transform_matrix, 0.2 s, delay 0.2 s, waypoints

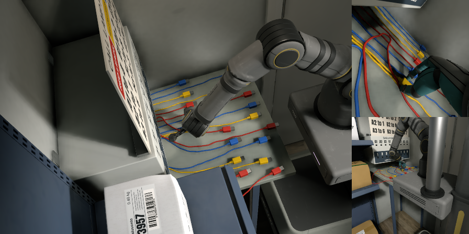R 484 -131 856, 0 0 -100, -6 -100 0, 5, tips 13 25 105, 14 48 105, 5 37 58. Base. Camera 509 484 1883, 2 -55 -84, -96 23 -17
matrix: 0.998 -0.058 -0.001 0.484 -0.058 -0.998 -0.001 -0.131 -0.001 0.001 -1.000 0.856; gripper: 0.005; thumb: 0.013 0.025 0.105; index: 0.014 0.048 0.105; middle: 0.005 0.037 0.058
base: 0.000 0.000 0.000

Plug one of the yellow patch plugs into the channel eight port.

matrix: 0.998 -0.058 -0.003 0.438 -0.058 -0.998 -0.003 -0.131 -0.002 0.003 -1.000 0.863; gripper: 0.000; thumb: 0.015 0.041 0.100; index: 0.016 0.034 0.100; middle: 0.005 0.037 0.054
base: 0.001 -0.001 0.001
